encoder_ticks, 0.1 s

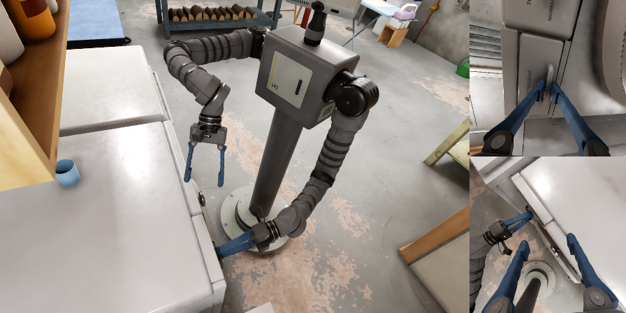R joints 91 11 -81 91 -133 91 10, 579 114 1056, 34 32 -89, 69 -73 0, 84. L joints 2 6 12 106 -141 50 -148, 630 269 876, 92 -33 -21, -20 7 -98, 9. Camera 859 481 1660, -50 -46 -73, -75 66 10
3080,2177,1123,3083,539,3086,2163,84,2068,2119,2188,3249,446,2617,369,9

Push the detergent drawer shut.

3080,2178,1124,3083,540,3086,2162,84,2071,2120,2186,3243,452,2611,363,0
